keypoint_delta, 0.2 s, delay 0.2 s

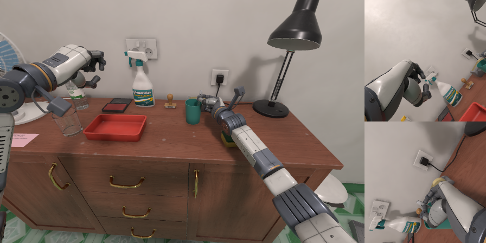R 71 286 608, -79 -9 61, 56 29 78, 0, tips 17 35 106, 19 51 108, 6 45 65, -10 42 57, -22 41 52. L -231 142 446, 15 57 80, -39 78 -48, 6, tips 17 -32 106, 18 -63 108, 7 -43 74, -10 -40 66, -22 -39 60. Camera 406, 0 57 83, 100 0 0

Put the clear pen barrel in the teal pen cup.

R500502500t501503499i501495497m500500500r500500500l500500500 L500500500502496502498503498t500500500i500500500m500500500r500500500l501500499
